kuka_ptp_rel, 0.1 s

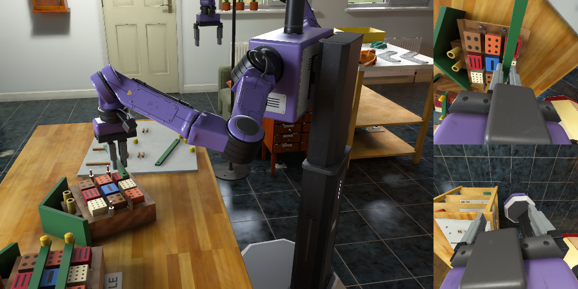R joints 144 36 41 88 100 101 -142, 529 -244 278, 0 0 -100, -62 -79 0, 94. L joints 127 123 73 110 -48 -143 12, 271 603 128, 0 0 -100, -51 -86 -1, 15. Torso joints 739. Base. Camera -406 1239 596, 47 -78 -42, -86 -52 0

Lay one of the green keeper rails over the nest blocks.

L: PTP_REL {A1 -1.18, A2 0.98, A3 1.03, A4 -0.79, A5 -1.07, A6 1.20, A7 -2.41}
L: GRIP(0.0)
